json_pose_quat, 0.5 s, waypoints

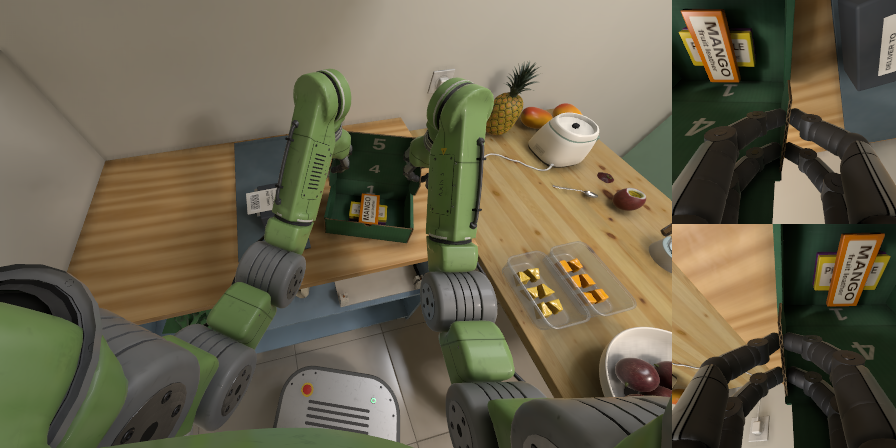R 613 -129 189, 39 -1 -92, 0 100 -1, 0, tips 18 -8 147, 18 5 145, -18 8 145, -18 -6 145. L 614 90 189, 39 0 -92, 2 100 1, 0, tips 19 9 147, 18 -5 145, -18 -9 146, -18 5 146. Base. Head 8 56. Camera 106 10 673, 55 8 -83, 14 -99 0
{"right": {"position": [0.613, -0.129, 0.189], "rotation": [0.200, -0.002, 0.980, -0.003], "gripper": 0.000, "thumb": [0.018, -0.008, 0.147], "index": [0.018, 0.005, 0.145], "middle": [-0.018, 0.008, 0.145], "ring": [-0.018, -0.006, 0.145]}, "left": {"position": [0.614, 0.090, 0.189], "rotation": [0.201, 0.008, 0.980, 0.002], "gripper": 0.000, "thumb": [0.019, 0.009, 0.147], "index": [0.018, -0.005, 0.145], "middle": [-0.018, -0.009, 0.146], "ring": [-0.018, 0.005, 0.146]}, "base": [0.000, 0.000, 0.000], "head": [0.139, 0.974]}

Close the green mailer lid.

{"right": {"position": [0.562, -0.126, 0.138], "rotation": [0.458, 0.022, 0.889, 0.002], "thumb": [0.019, 0.003, 0.141], "index": [0.018, -0.008, 0.139], "middle": [-0.018, -0.002, 0.140], "ring": [-0.018, 0.010, 0.137]}, "left": {"position": [0.563, 0.088, 0.139], "rotation": [0.456, -0.012, 0.890, -0.005], "thumb": [0.018, -0.002, 0.142], "index": [0.018, 0.007, 0.139], "middle": [-0.018, 0.007, 0.139], "ring": [-0.018, -0.013, 0.137]}}
